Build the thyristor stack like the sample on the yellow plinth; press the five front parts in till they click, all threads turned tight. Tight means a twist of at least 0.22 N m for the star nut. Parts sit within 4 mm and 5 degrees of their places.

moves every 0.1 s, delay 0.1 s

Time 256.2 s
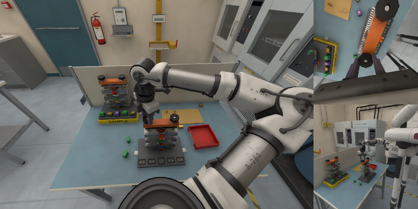C543 R488601333500600499556499417037e570547295

R500500500500509500500
R500500500500506500500
R500500500500504500500
R500500500500503500500
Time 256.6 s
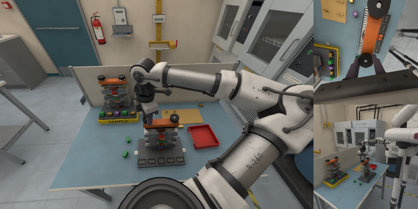C543 R488601333500600499546499411037e570545294

hold
hold
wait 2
R500499500500501500513
hold
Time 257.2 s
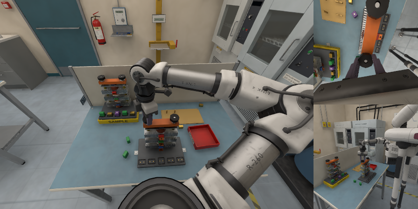C543 R488601333500600499544499410037e570545294

hold
hold
hold
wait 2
R499488500e500507505
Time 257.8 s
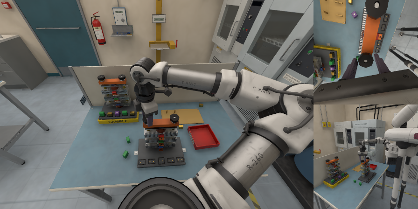C543 R488601333500600499544499410050e570544294

R496477500e498510510
R487474503e490500515
R475479506e480489520
R460495509500501500500e469486529
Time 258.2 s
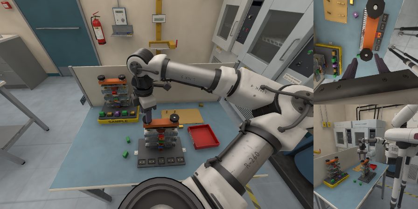C543 R486593333499600499544499410050e568546298

R450513512501502500500e463501541
R449529513e461518547
R454541511e465522541
R466552508501501501500e473521529
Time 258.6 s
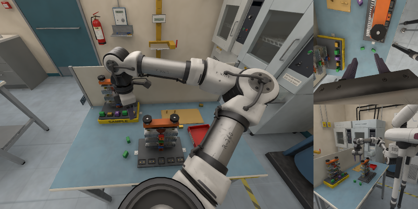C543 R467597338500600499542499409050e554546314

R477559506e482524521
R488563504
R495564502e494520510
R499562500
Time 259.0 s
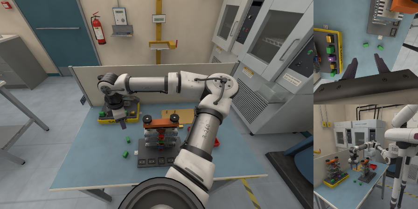C543 R456621341500600500541500409050e545556324

R500557500
R500543500
R500527500
R500513500
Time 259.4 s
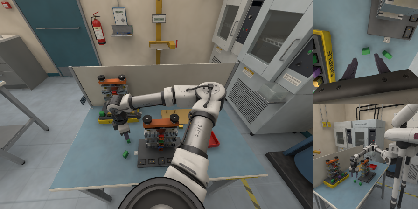C544 R455645341500600500541500409050e543565327

hold
hold
hold
hold
Re497493500
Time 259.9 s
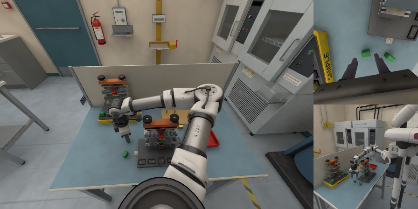C543 R455649341500600501541501409050e543567328

Re493478499
R500500500499500500500e489467498
Re486464497
Re485464496
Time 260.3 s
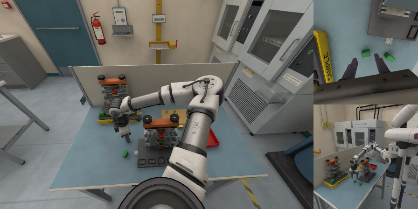C543 R455648341500600500541500409050e540559327

Re484465495
Re483468495
hold
Re495492498
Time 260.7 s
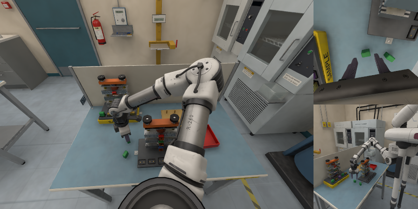C543 R455649341500600500541500409050e533544326

hold
hold
hold
R501506500500501500500e505511503
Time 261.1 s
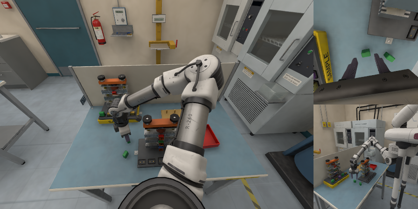C543 R455648341500600500542500409050e532542325

R502513500500502500500e509523507
R501520500e510530509
R500522500e508530508
R500519500e504523506
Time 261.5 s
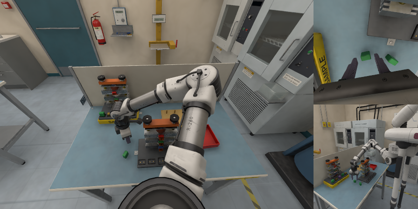C543 R456655340500600500540500408050e534550327

R500513500
R500506500
R500502500
hold
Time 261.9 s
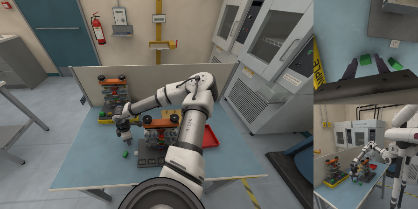C543 R456660340500600500540500408050e535557329

hold
R500500500500500500468
hold
hold
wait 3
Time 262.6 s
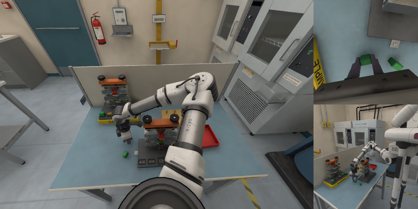C543 R456660340500600500540500408029e535557329

R500494500
R500482500
R499468500501496500500
R497457499500489500500e510487491
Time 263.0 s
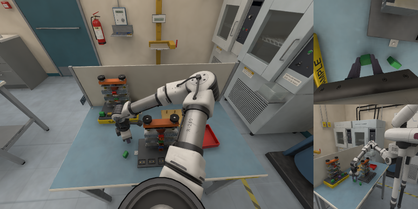C544 R456656341500600500540500408029e536555328

R496457498500480500500e512497493
R495467498500471500500e507501496
R493477498500464499500e501501500
R492484498500461499500e497501502
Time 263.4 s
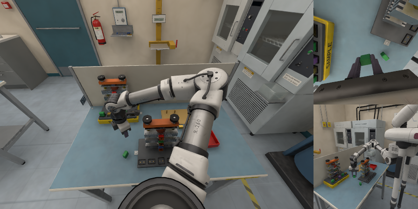C543 R454639340500600500563500423029e539551325

R491488497500460500500
R492489497501459500500
R492489497501459500500
R492489497500460500500
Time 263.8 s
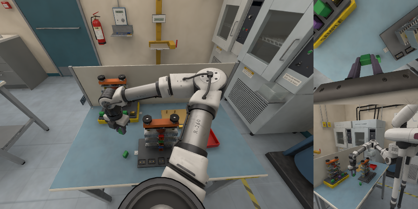C543 R451633339500600500596500471029e538552326

R492489498500460500500
R492489498500460500500
R492489497501460499500
R491489497501460499500
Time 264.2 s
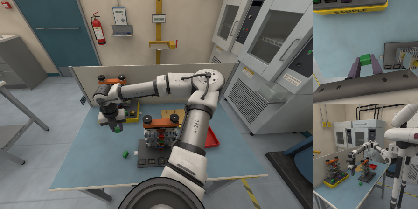C543 R448628338500600500596500530029e537553327

R492489497500459500500
R492489498500459500500
R492489498500460500500
R492489497501460500500
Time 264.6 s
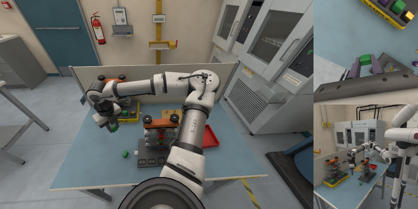C543 R444624337500600500562500578029e534555329

R492489497501460500500
R492488497500459499500
R492489498500459499500
R492489498500460500500
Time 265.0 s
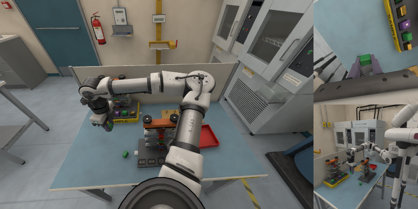C543 R441619336500600500507500600029e531556331

R492489497500460500500
R492489497501460500500e492498502
R492489497501460500500e492497502
R492488498501459499500
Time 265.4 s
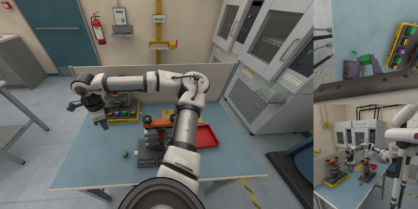C543 R437614335500600500450500587029e528557332

R492488498500459499500
R492489497500460500500
R492489497500461500500
R493490497501462500500
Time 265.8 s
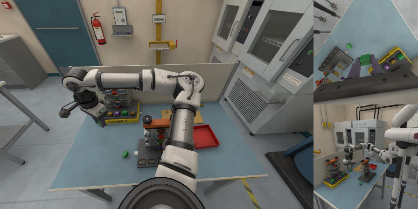C543 R434609334500600500410500543029e524559334

R494491498501469500500
R496494499500478499500
R497497499500487500500
R499499500500495500500
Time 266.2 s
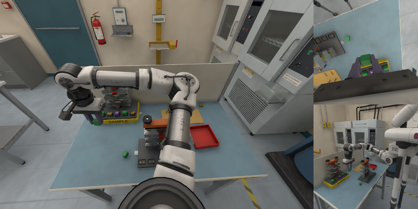C543 R431606333500600500400500499029e521560335

R500500500500499500500
hold
R500500500
B500499500
B499496500
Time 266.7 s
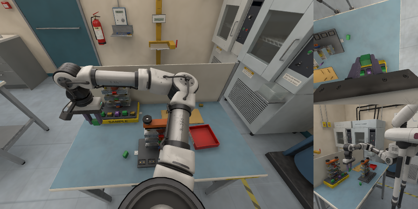C543 R431605333500600500400500494029e520560335

B498491500
B498486500
B497481500
B497477500
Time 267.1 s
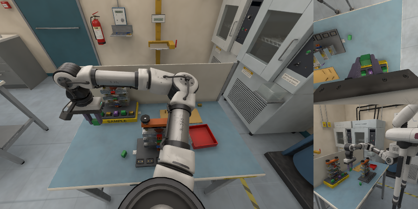C543 R431605333500600500400500494029e521560335

B496473500
B495470499
B494467499
B494464500
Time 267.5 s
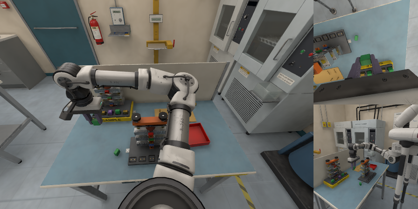C544 R431605333500600500400500494029e521560335

B494461500
B494458500
B493457499
B493456499
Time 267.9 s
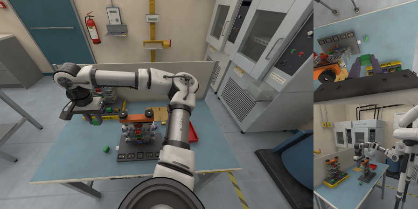C543 R431605333500600500400500494029e521560335

B493456500
B493456500
B493457500
B493458499
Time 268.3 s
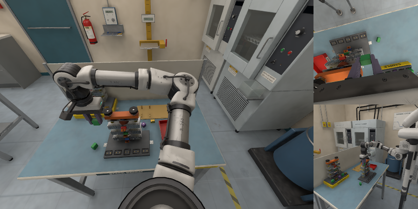C543 R431605333500600500400500494029e520560335

B493459500
B494461500
B494463500
B495466499
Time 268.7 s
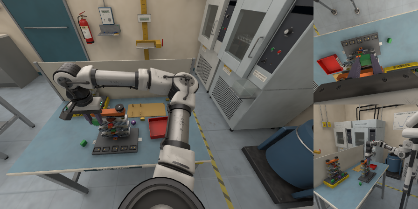C543 R431605333500600500400500494029e520560335

B495470499
B496474500
B496478500
B497482500
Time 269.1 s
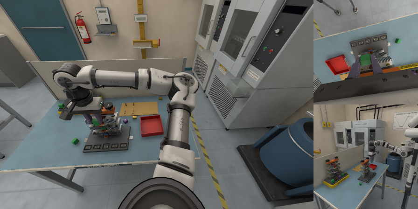C543 R431605333500600500400500494029e520560335

B498487500
B499492500
B499496500
hold
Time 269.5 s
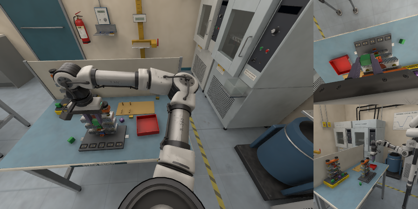C543 R431605333500600500400500494029e520560335

hold
hold
R500510500
R501521500
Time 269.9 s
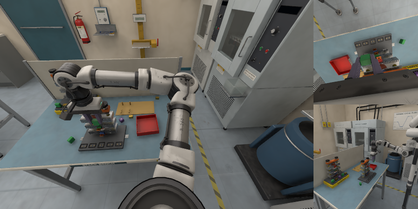C543 R431605333500600500400500494029e520560335

R502535500
R502546501
R503554501
R503556500
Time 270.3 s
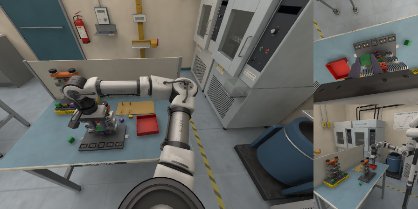C543 R431619333500600500400500494029e522567336

R502553500
R502547500
R501535500
R500522500
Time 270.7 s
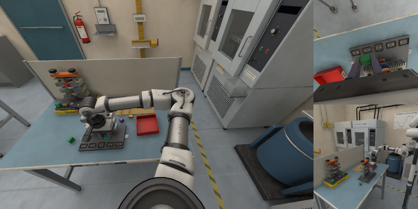C543 R433642333500600500400500494029e523578336

R500510500500499500500
R500503500
hold
hold
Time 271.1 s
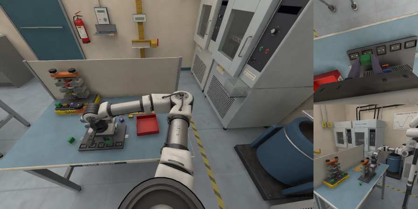C543 R433648333500600500400500493029e523581337

hold
R499506501
R497511501500500501500
R496513501
R496512502
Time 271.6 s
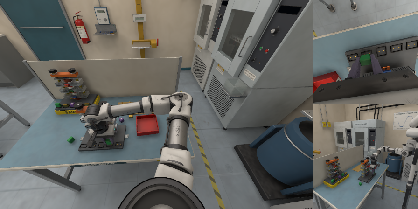C543 R432651333500600500400500493029e523582337

R498509501
R499507500
R500505500
R500505500e500505500
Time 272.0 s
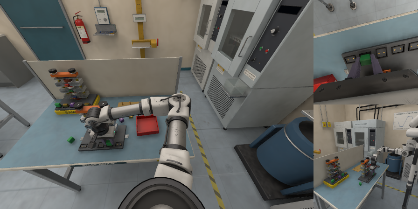C543 R431655333500600500400500493029e521584337

R500506500e502508499
R500509500e500508499
R500512500e499504500
R500515500500501500500e500506500
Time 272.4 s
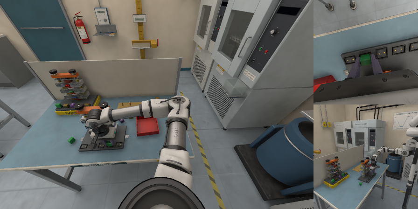C543 R431657333500600500400500493029e521587337

R501516501e501508499
R501517501e501508499
Re502508499
hold
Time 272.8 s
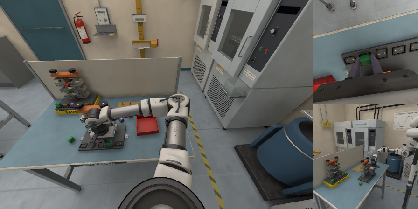C543 R431656334500600501400500493029e520585338

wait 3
R501511501
R501506501500500501500
R501502500
R501499500
